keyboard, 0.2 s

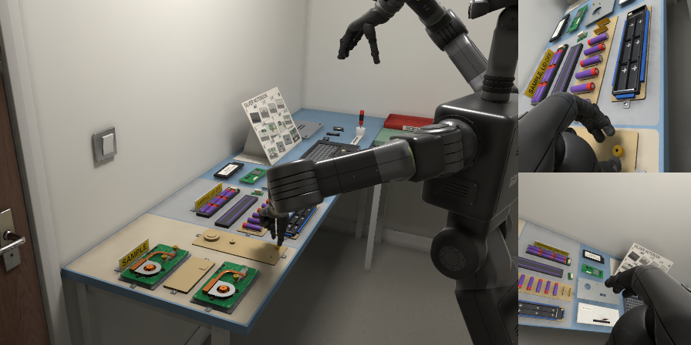R 285 174 1333, 0 100 0, -70 0 71, 96, tips 15 -12 123, 21 106 124, 4 106 125, -13 107 122, -28 104 102. L 73 680 1192, 0 100 0, 20 0 -98, 26, tips 15 -27 125, 24 -67 126, 6 -67 125, -10 -40 66, -22 -39 59. Base. Camera 725, 1 37 93, 100 -3 0

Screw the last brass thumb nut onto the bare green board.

L> w1
